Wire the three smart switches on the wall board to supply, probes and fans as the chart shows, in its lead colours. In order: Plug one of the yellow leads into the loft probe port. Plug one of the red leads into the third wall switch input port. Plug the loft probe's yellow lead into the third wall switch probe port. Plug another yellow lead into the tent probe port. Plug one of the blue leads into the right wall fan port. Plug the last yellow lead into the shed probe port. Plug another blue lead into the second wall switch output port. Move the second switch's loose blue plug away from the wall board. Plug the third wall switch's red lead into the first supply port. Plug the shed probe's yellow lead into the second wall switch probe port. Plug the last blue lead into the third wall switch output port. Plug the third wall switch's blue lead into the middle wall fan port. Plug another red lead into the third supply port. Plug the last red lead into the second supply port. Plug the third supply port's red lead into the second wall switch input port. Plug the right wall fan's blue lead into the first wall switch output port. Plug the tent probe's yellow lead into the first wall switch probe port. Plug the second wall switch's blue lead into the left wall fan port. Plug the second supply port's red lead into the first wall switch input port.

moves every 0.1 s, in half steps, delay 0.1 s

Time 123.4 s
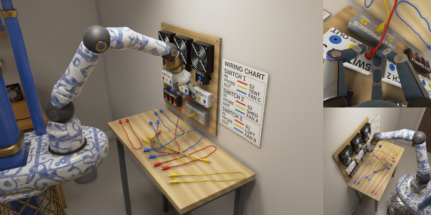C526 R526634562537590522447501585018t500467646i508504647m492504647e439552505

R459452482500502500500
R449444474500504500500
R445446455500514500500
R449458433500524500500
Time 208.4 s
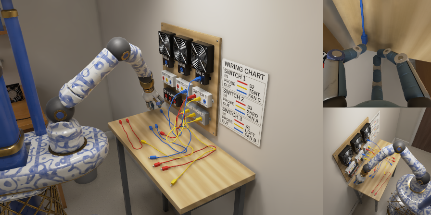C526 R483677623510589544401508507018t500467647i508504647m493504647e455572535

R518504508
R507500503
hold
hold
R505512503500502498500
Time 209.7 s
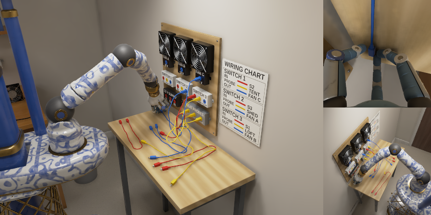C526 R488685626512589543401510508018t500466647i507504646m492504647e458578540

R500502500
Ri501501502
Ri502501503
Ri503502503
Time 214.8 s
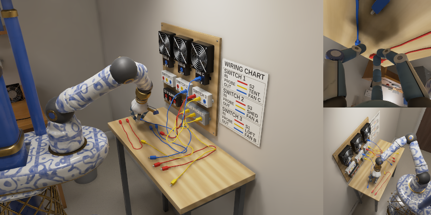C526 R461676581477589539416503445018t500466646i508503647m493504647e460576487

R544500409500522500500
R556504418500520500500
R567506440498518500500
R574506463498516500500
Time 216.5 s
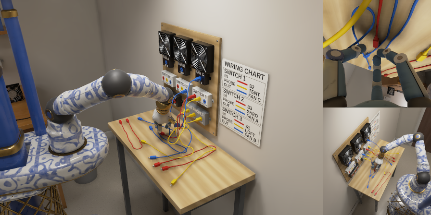C526 R492677560487589543407504464018t500466646i508503647m493504647e459586473

R520526481500480498500e519554486
R510530492500486498500e515542493
R503528497
R500520500
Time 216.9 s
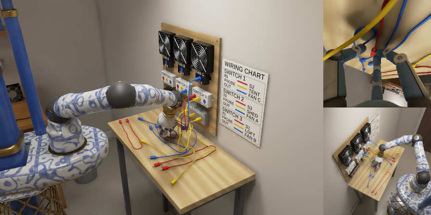C526 R496683557482589541412504453018t500466646i508503647m493504647e463595471

R500510500
R500506500
R500504498
R495502495i499501500
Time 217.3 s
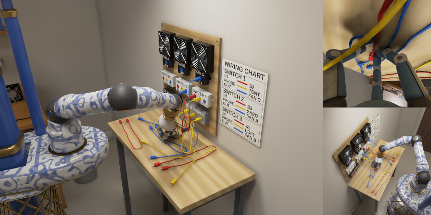C526 R496685557483589541412505453018t500465646i507503647m493504647e463595471

R490502494i500502500
R492500500i500502500
R495500505i500501500
R494500511
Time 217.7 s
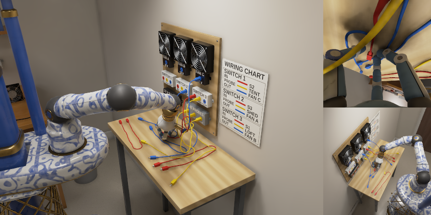C526 R495685557483590541412505453018t500465646i507504647m493504647e462595471

R489500517
R485500518
R486500513
R490504508
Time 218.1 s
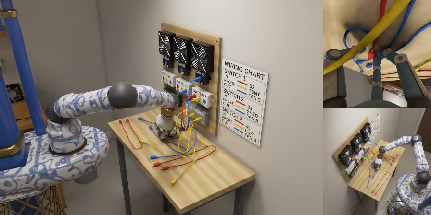C526 R492685560483590541412505453018t500465646i507504647m493504647e463593473

R495506505
hold
R498504500
R498504500i501501501
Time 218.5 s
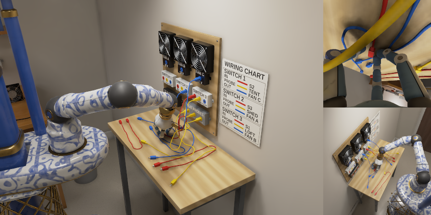C526 R492685560483590541412505453018t500465646i507504646m492504647e463593473

hold
Ri502502502
hold
Ri503503502
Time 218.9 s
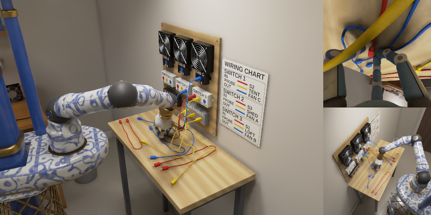C526 R491685560483590541412505453018t500465646i506503646m492504647e463593473

Ri503503502
Rt500504500i496498500m506497499
R498506500
Rt500504500i496498500m506497499
Rt500505500i495498500m507497498
hold
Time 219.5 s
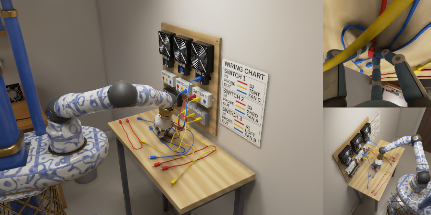C526 R491685560483589541412505453014t500467647i505502647m493502649e463593473

Rt500505500
Rt500505500
R500504500t500506500m508499497
R498496500t500507498i490496495m514495493
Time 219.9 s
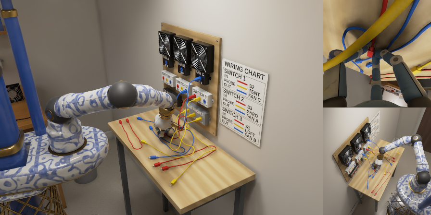C526 R491685561483589541412505453012t500470647i504501648m492501649e463593473

R493484497t500520492i474486480m531486478
R481474490t500531483i462480461m542479459
R468468483t500525487i464483466m539482465
R454470475t500521489i467484470m535484469
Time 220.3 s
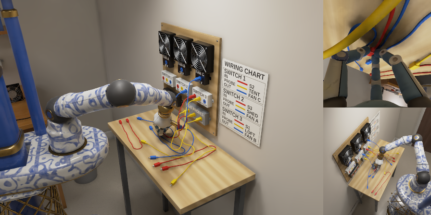C526 R489681559483590541412505453006t500476645i504499648m494499648e460589470

R442478468t500521490
R451488472t500522489i466483468m537483467
R477496487t500525487i463482463m540481462
Rm539482462
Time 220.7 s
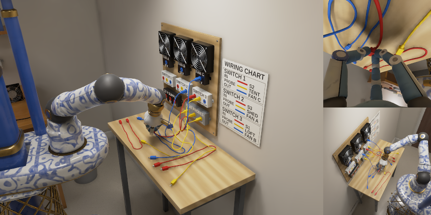C526 R478677553483590541412505453006t500477645i504499648m494499648e453583465

Rt500520490i467484470m535484469
hold
hold
hold
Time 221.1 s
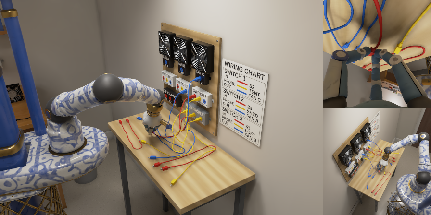C526 R478677553483590541412504453006t500477645i504499648m494499648e453584465

hold
hold
R488492492
R472484486
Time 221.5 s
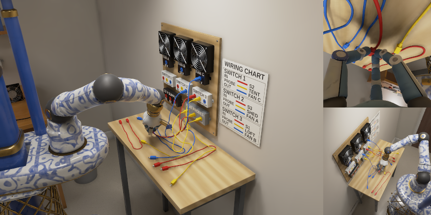C526 R477677553482590541412504453006t500477645i504499648m494499648e452583464

R453478480
R440474478500502502500
R433468500500514502500t500522489i466483468m537483467
R434466525500526502500t500525487i463481463m540481461
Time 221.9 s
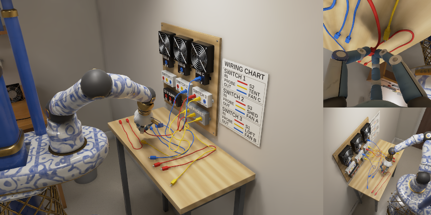C526 R465671550485589542410504457006t500477645i504499648m494499648e442574461

R446474544500534502500t500522489i466483468m537483467
R461480554500536502500t500525487i463482463m540481461
R474486559500538502500t500528484i460480457m542480456
R481488563500538502500t500529483i459479454m543479453
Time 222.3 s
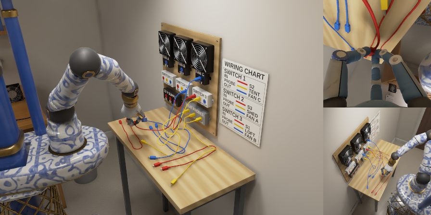C526 R456666561496590544401504483006t500477645i503499648m494499648e436559474

R490490566502536502500
R498494566502538502500t500526486i462481460m541481459
R506496564500538500500t500529484i459479455m543479453
R512496565500538500500
